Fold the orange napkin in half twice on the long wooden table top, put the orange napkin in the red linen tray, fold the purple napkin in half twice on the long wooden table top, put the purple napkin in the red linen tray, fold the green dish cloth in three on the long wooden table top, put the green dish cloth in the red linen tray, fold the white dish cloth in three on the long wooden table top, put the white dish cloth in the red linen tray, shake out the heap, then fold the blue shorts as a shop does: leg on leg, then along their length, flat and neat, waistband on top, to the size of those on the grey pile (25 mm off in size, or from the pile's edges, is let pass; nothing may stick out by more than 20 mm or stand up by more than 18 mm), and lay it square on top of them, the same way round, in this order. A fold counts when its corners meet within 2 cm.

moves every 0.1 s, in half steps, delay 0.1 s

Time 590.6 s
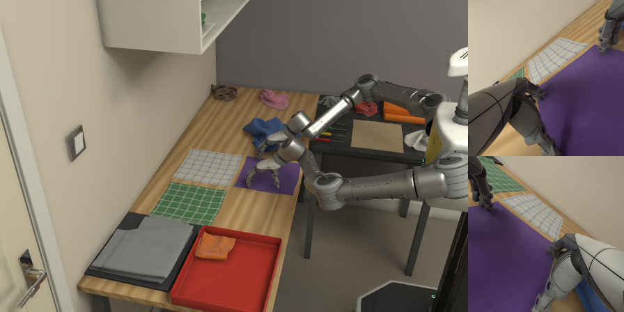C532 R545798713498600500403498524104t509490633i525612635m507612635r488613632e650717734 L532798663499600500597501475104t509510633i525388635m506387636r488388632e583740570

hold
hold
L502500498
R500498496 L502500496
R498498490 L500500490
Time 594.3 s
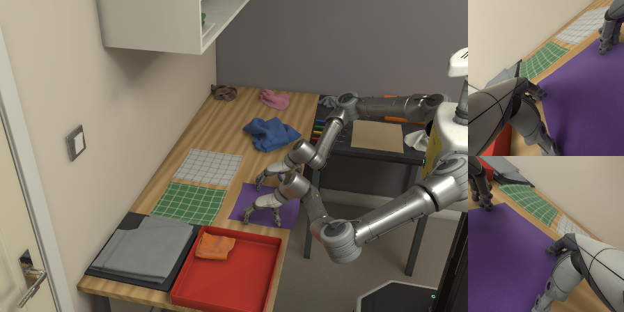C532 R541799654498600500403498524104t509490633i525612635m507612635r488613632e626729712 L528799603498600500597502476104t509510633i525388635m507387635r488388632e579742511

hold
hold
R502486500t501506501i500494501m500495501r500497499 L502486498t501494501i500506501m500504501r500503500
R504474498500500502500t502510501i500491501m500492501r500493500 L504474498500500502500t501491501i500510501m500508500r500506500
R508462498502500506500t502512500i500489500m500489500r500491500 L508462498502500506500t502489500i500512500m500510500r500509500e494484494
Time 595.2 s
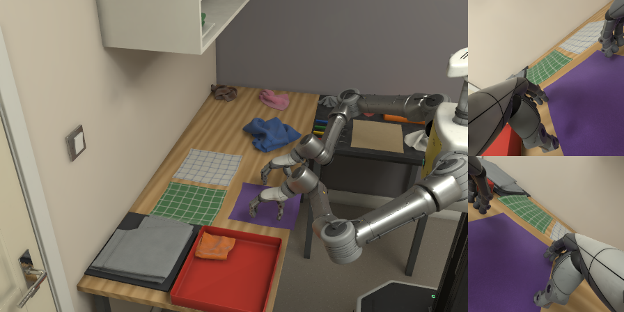C532 R546787653487599503404487524070t512508634i525594636m507595636r489596632e630727717 L534787602488599503596513476071t511493634i525407636m507405635r489404632e580739506

R564474490506500520500t500503500i500499500m500499500r500496500e526514518 L564474490504502520500t500499500i500500499m499500500r500504500
R562486490506500520500t501512500i500494500m500496500r500498500e524520514 L562486490504500522500t501488500i500507500m500502500
R558494490506500522500t500501500i500498500e524528510 L558494490506500524500t500499500i500501500m500502500r500501500
R554498490506500524500e522532506 L554498492506500522500t500496500i500503500r500501500
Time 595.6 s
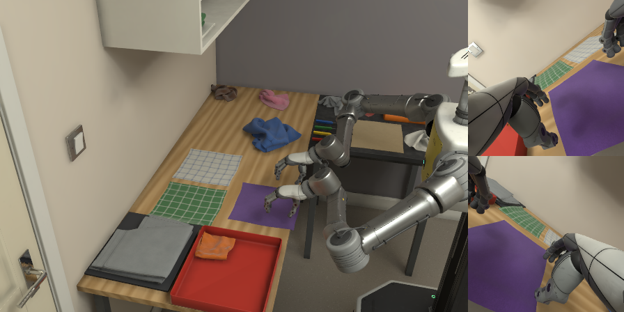C532 R558783651472596507407471523059t513516634i524590636m507592636r489592632e635731721 L546783600471596507593530477060t513486634i525411635m507408635r489408632e584745501

R546498492506500522500 L548498492504500520500t499504500i500498500m500501500
R536500494504500516500 L538500494504500516500
R526502494502500510500 L526502496502500512500
R516502496502500506500 L516502498
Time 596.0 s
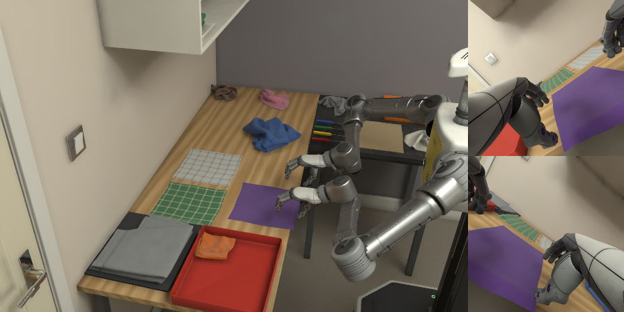C532 R566783649459591510412458522063t512511634i525591636m507591636r489592632e639736721 L553783599460591510588542478064t512489634i525409635m507409635r489408632e587750500

L506500500500500502500
hold
hold
hold
hold
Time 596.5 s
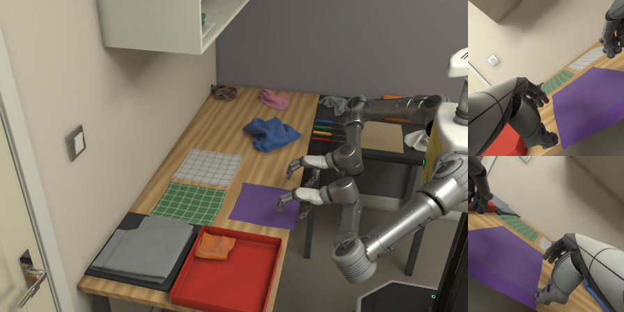C532 R566783649459591510412457522064t512511634i525591636m507591636r489592632e639737721 L554783599459591510588542478064t512489634i525409635m507409635r489408632e588751500

hold
L502500500
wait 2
L502498500
hold
R504500500500500502500 L506500500500500502500
R510502502502500506500 L510502498502500506500e502502498
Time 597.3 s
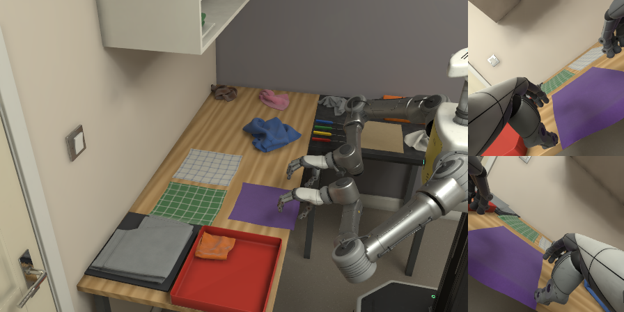C532 R566783649458590510412457522064t512511634i525591636m507591636r489592632e640737721 L554783599459590510588543478064t512489634i525409635m507409635r489408632e588751500

R516508506504500512500 L514506496504500512500
R522512508504500518500 L518512494504500518500
R524520508504500520500 L518520494504500520500
R520526510506500524500e522530500 L518526496506500524500
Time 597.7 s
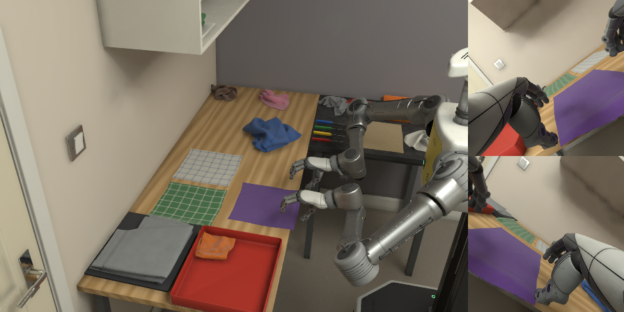C532 R570785651448585513418447521064t512511634i525591636m507591636r489592632e644742722 L557786598449585513582553479064t512489634i525409635m507409635r489408632e591755499

R516530508506500526500e518530496 L514530496506500526500
R512532506506500526500e518534492 L510534496506500526500
R508536504506500526500e514536488 L506536498506500526500
R504540504506500526500 L502538500506500526500
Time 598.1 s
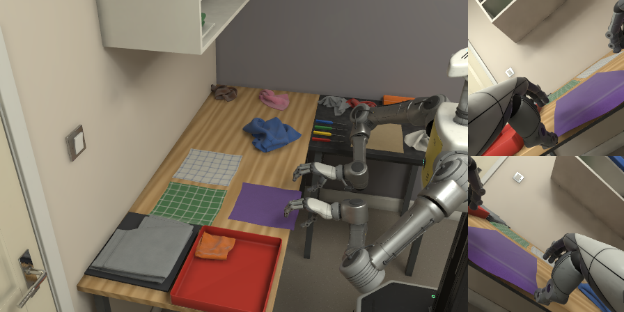C532 R572792653433573517430431518064t512511634i525591636m507591636r489592632e648749720 L558792598433573516571569482064t512489634i525409635m507409635r489408632e596761499

R496542504506500526500 L496542500506500526500e514522512
R488546502506500526500 L488546502506500526500e510520516
R486546502506500522500 L488546502506502520500e510520518
R492544502504500514500 L492544502504502514500e510520516
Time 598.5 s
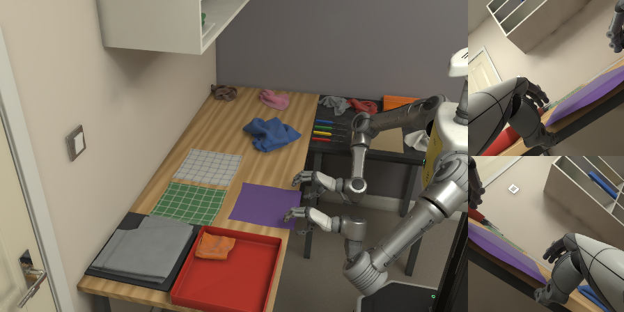C532 R569801653421558520443419514064t512511634i525591636m507591636r489592632e648757715 L556801598421559519557581486064t512489634i525409635m507409635r489408632e599766502

R496536500 L496536500
R500526500500500502500 L500528500500500502500
R500516500 L500516500
hold
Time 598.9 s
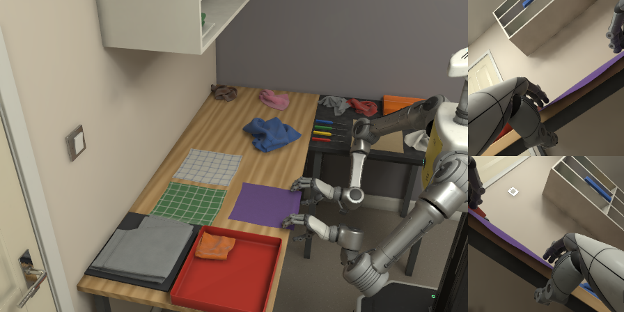C532 R568807654419555520446417514064t512511634i525591636m507591636r489592632e649761712 L555807599419556520554583486064t512489634i525409635m507409635r489408632e600769504

hold
hold
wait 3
R502498502
hold
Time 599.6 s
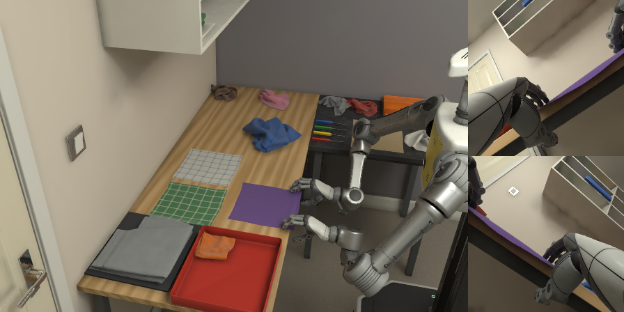C532 R568808654419556520446417514064t512511634i525591636m507591636r489592632e649761712 L555808599420556520554583486064t512489634i525409635m507409635r489408632e600769504

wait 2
R500500498 L502500498
R502500498
R504500498 L504500498
R508498498 L508500498
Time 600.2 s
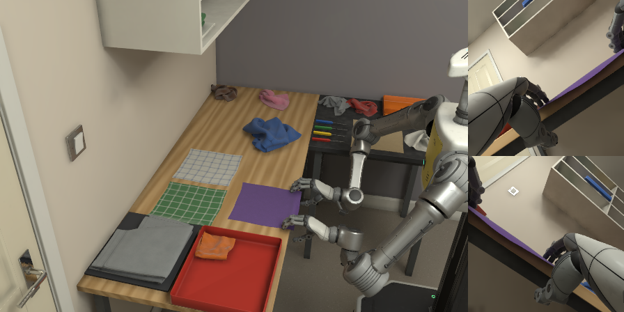C532 R568808654419556520446417514064t512511634i525591636m507591636r489592632e649761712 L555808598420556520554583486064t512489634i525409635m507409635r489408632e601769504

R512498498 L512498498
R514498498 L514498496
R514500496 L514498496
R512500496 L512498498
